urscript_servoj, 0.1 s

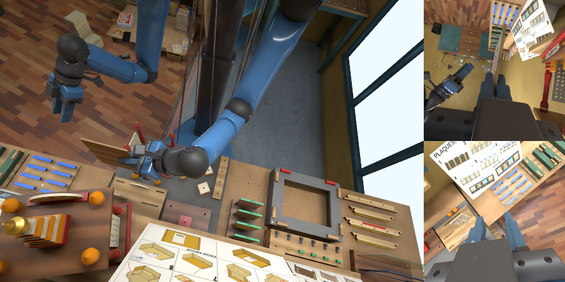R joints 25 11 134 -3 -110 3, 479 -415 1196, 50 -28 -82, -50 -86 0, 35. L joints -19 35 85 55 -91 125, 580 -152 1230, 0 -87 -50, 100 0 0, 9. Torso joints 828. Base. Camera 764 65 1822, -47 1 -89, -22 97 13
servoj([0.4414, 0.1840, 2.3374, -0.0478, -1.9117, 0.0571]) # right
rq_move(161) # right
servoj([-0.3358, 0.6055, 1.4921, 0.9588, -1.5801, 2.1857]) # left
rq_move(231) # left
set_torso([0.828])
set_base([0.000, 0.000, 0.0000])

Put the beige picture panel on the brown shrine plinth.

servoj([0.4414, 0.1848, 2.3379, -0.0477, -1.9128, 0.0571]) # right
servoj([-0.3346, 0.6061, 1.4889, 0.9638, -1.5861, 2.1791]) # left
rq_move(255) # left
set_base([0.000, 0.000, 0.0003])
